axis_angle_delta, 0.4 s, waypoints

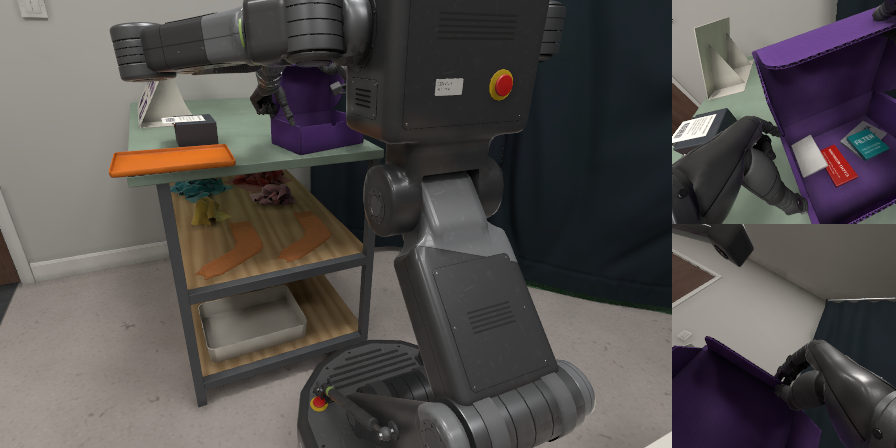R 576 8 1050, 93 29 -23, 22 6 97, 0, tips 14 40 124, 23 52 125, 5 52 124, -10 43 56, -22 42 51. L 516 147 909, 11 -36 -93, -97 -26 -1, 69, tips 15 11 122, 15 -102 124, 6 -44 75, -10 -40 66, -21 -39 59. Base. Camera -611 444 1148, 83 -35 -44, -38 -93 2

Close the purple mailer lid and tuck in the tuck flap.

right position: 0.5 -0.1 -1.4; rotation: 0.08 -0.96 -0.25 1.9; thumb: 0.1 3.1 -1.6; index: -0.3 -1.4 -0.6; middle: -0.1 -1.6 -0.9; ring: 0.0 0.0 0.0; little: 0.1 -0.1 0.1
left position: -0.3 -0.2 -0.8; rotation: 0.19 0.98 -0.01 0.9; gripper: 5.4; thumb: 0.0 -0.4 0.1; index: 0.0 1.1 0.2; middle: 0.0 0.0 0.0; ring: 0.0 0.0 0.0; little: 0.0 0.0 -0.1
base: 0.0 0.0 0.0
